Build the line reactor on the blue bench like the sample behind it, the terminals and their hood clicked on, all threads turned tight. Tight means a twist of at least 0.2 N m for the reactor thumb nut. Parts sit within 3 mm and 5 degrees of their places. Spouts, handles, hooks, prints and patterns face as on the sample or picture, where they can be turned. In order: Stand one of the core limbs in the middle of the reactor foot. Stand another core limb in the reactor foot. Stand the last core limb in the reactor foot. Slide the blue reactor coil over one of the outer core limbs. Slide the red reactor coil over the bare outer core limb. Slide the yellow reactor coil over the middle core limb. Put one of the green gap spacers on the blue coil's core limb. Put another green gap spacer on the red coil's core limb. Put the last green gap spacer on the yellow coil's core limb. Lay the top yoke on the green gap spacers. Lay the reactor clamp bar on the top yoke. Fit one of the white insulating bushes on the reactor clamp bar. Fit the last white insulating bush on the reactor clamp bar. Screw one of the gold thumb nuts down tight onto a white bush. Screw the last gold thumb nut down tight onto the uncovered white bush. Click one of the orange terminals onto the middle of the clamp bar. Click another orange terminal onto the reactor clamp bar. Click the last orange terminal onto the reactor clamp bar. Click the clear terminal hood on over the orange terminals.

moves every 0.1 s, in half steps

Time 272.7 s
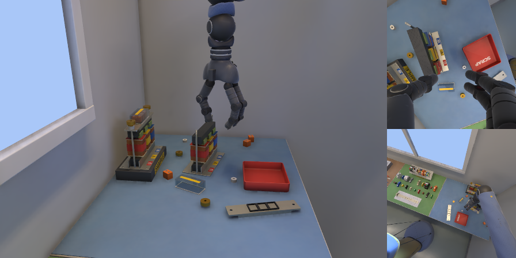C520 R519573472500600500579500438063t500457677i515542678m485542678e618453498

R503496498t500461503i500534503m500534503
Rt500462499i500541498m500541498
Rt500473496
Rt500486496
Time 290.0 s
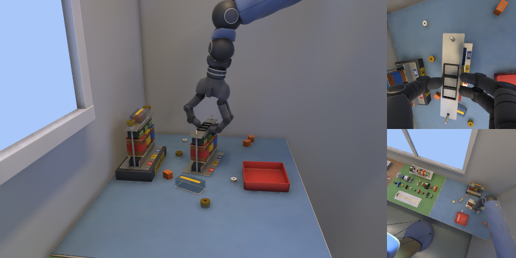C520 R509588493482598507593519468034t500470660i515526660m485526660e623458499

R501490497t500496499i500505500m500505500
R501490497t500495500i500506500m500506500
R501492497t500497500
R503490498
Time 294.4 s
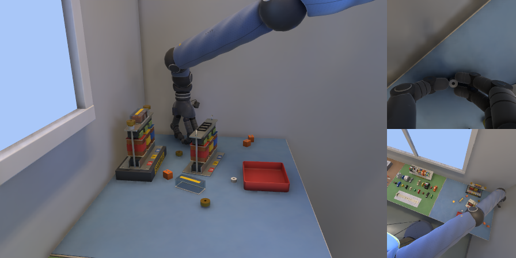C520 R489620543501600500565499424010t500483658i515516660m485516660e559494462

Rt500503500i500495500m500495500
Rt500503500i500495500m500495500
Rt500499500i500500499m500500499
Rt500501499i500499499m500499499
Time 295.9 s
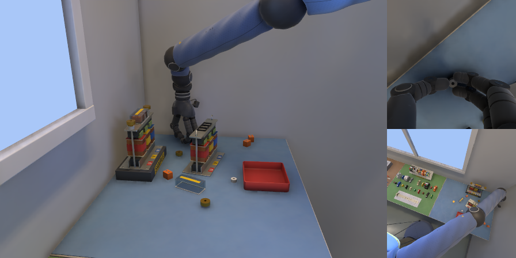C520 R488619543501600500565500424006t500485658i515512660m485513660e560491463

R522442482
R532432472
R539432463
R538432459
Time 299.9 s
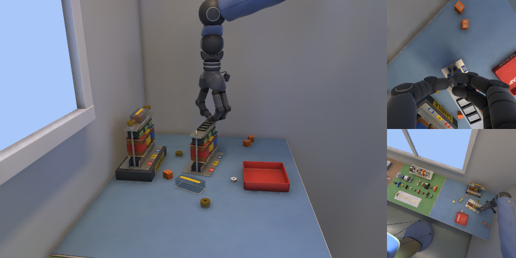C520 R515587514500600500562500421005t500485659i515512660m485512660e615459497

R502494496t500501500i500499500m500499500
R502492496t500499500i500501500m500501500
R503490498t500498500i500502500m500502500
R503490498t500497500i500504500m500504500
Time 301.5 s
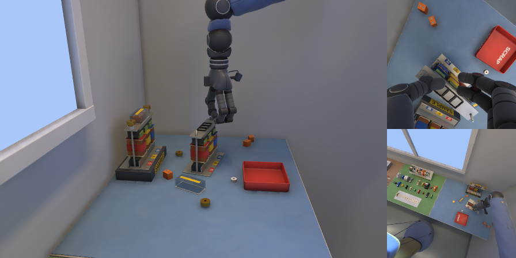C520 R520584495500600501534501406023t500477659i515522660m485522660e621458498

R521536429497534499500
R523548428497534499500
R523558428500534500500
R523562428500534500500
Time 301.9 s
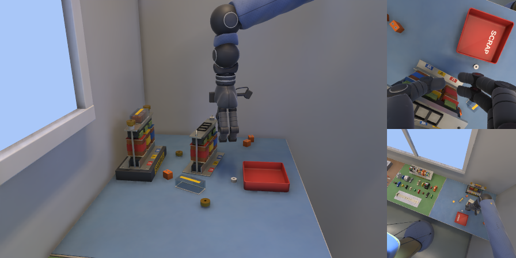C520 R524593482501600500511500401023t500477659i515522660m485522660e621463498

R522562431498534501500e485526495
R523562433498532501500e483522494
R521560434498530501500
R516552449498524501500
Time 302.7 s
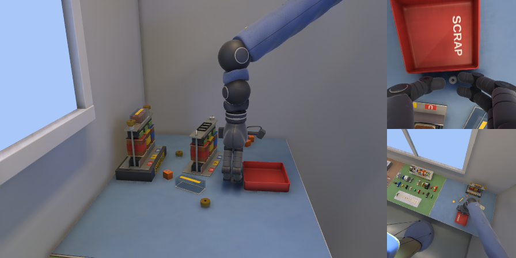C520 R531616461501600500475501403023t500477659i515522660m485522660e615472496

hold
R499504498t500501500i500499500m500499500
R499512498
R501516497501500502500
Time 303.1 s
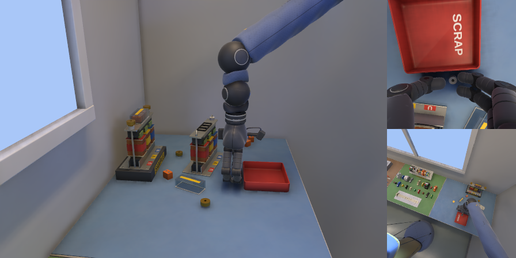C520 R530617461501600500475500403022t500477659i515521660m485521660e614473496

R501514497t500501500
R502508499
R502502499
hold
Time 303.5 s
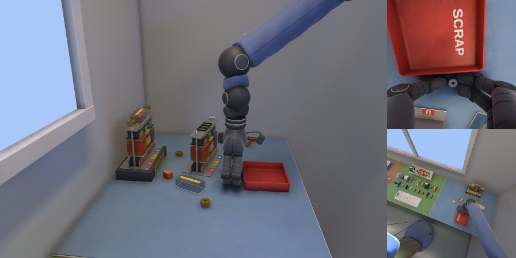C520 R530620461501600500475500403020t500478659i515521660m485521660e614474495

hold
Rt500504500i500496500m500496500
Rt500505500i500495500m500495500
Ri500495500m500495500
Rt500504500i500495500m500495500
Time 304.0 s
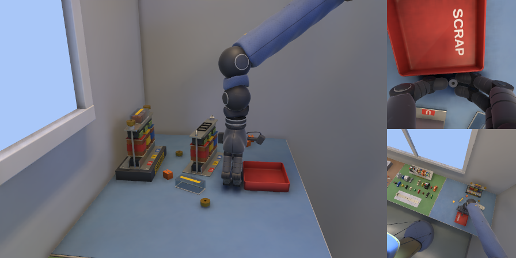C520 R530620461501600500475500403012t500482659i515516660m485517660e614474495

Rt500503500i500495500m500495500
Rt500503500i500495500m500495500
Rt500498500i500500499m500495500
Rt500500499i500499499m500499499
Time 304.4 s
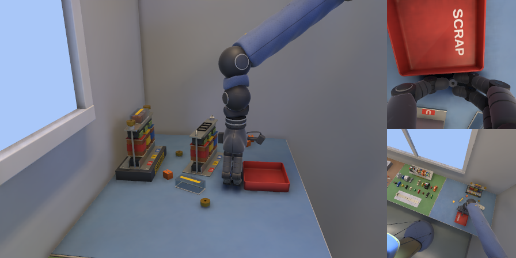C520 R530620461501600500475500403006t500484659i515513661m485512661e614474495

Rt500502498i500498499m500499499
Rt500504498i500497499
Rt500503499
hold
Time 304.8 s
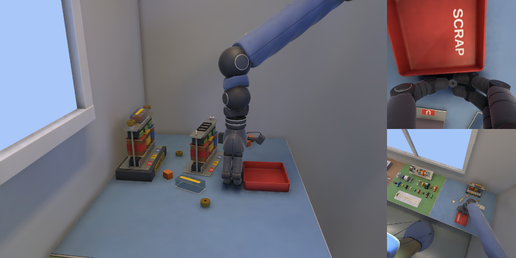C520 R530620461501600500475500403006t500484658i515513660m485511660e614474495

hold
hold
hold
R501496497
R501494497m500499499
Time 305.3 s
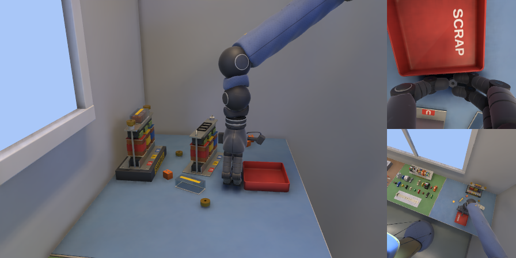C520 R530620461501600500475500403006t500484659i515513660m485512660e614474495

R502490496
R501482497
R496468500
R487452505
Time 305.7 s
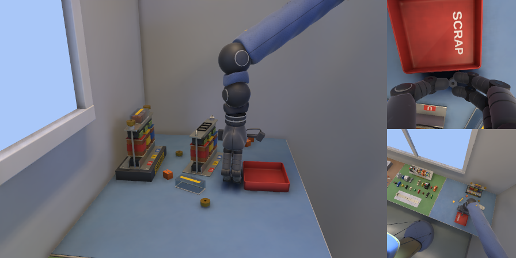C520 R530617461500600500475500403006t500484659i515513660m485512660e615473496

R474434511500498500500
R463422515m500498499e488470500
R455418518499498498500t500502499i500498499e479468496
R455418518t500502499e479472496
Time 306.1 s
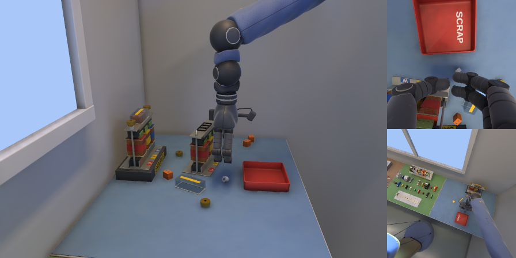C520 R522601465500600500476500403002t500486658i515511659m485510659e613466496

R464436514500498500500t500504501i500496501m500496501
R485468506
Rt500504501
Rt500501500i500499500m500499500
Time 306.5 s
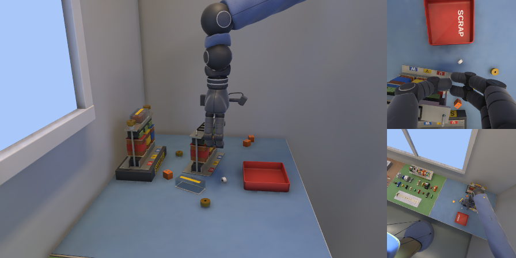C520 R517593467500600499477499403000t500490659i515508660m485507660e612463496

R504500495t500500499i500500499
R509514488t500496500i500504500m500505500
R516534476500498500500t500490500i500511500m500511500
R523552468t500488500i500514500m500514500
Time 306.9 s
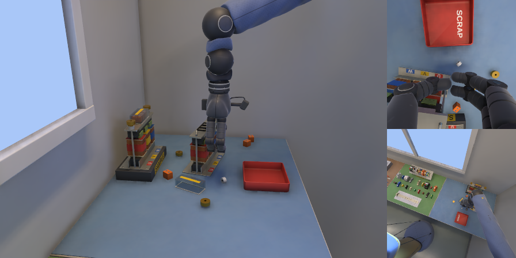C520 R518596466500600500477500403000t500488658i515509660m485509660e612465496

R527562463t500490500i500511500
R527564463501498502500
R525558467e490524494
R517548474500498500500
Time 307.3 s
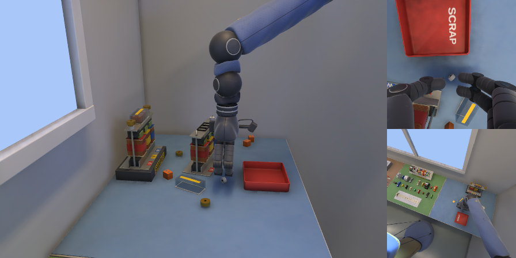C520 R523610458500600500479500402022t500477658i515521660m485521660e610471495

R510534482
R507514491
R503500498
hold
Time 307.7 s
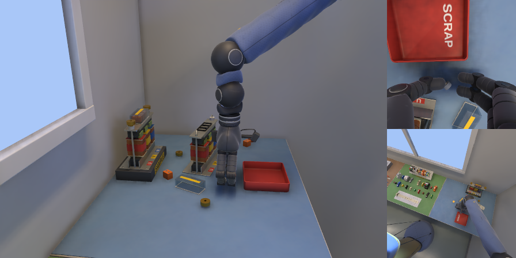C520 R525616455501600500480500402023t500476658i515522660m485521660e609473494

hold
R494496494
R489496493
R490494492
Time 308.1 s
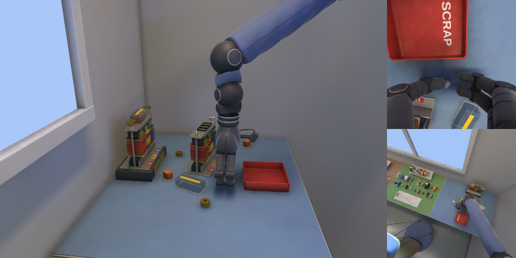C520 R524616455501600500480500402023t500476658i515522660m485521660e607473494

R493492492
R493492492
R493494492
R493494492
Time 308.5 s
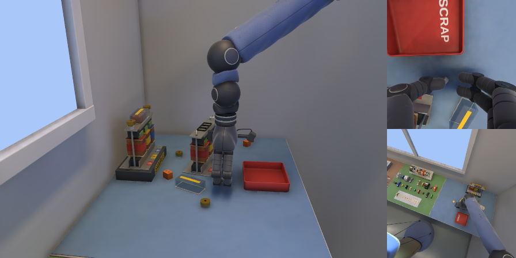C520 R522615454501600500479500402023t500476658i515522660m485521660e606473493

R493494492
R494494494
R495494499
R497494499
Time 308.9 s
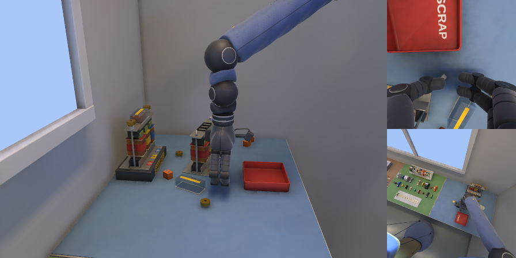C520 R520615453501600500480500402023t500476658i515522660m485521660e604473493

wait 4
R502498499
hold
hold
hold
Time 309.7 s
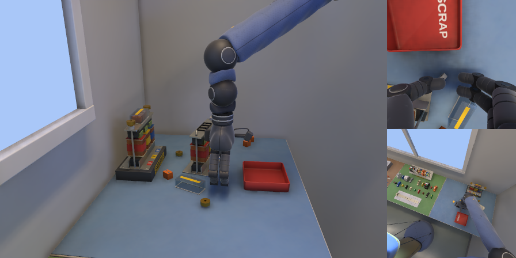C520 R520615453501600500480500402023t500476658i515522660m485521660e604473493

R514498501
R526500505
R526506505
R516510504
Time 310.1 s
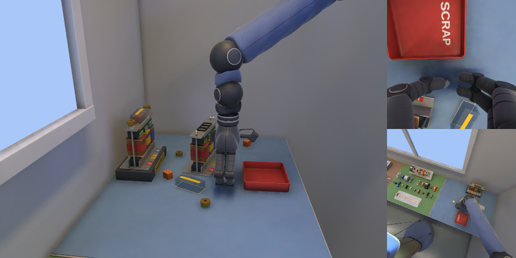C520 R524616454501600500480500402023t500476658i515522660m485521660e608473494

R508510502
R502506499
R497502495
R493498492
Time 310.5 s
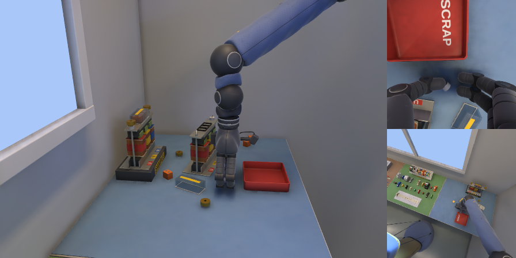C520 R524618455501600500480500402023t500476658i515522660m485521660e608474494

R492496491
R492494491
R493494492
R493494492
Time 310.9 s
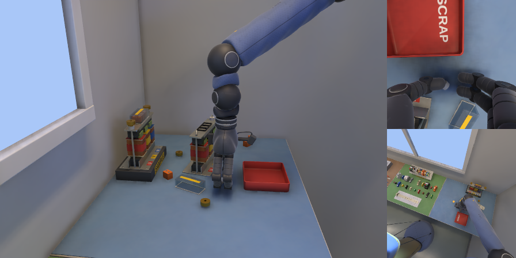C520 R522618453501600500479500402023t500476658i515522660m485521660e606475493

R493494492
R493494492
R496496493
hold
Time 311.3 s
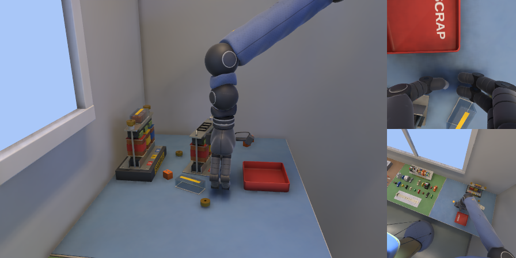C520 R521617452501600500479500402023t500476658i515522660m485521660e604475493

R502496499
hold
hold
hold
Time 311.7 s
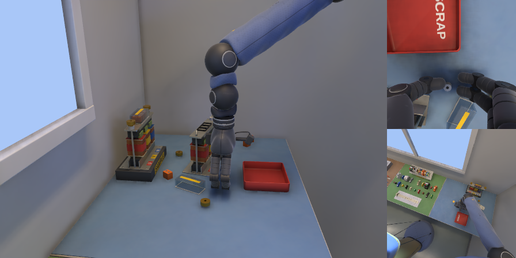C520 R521617452501600500480500402023t500476658i515522660m485521660e604475493

R486496511501486502500t500502500i500499500m500499500e485496495
R474498523501474502500
R481502516500482500500t500501500
R493508504
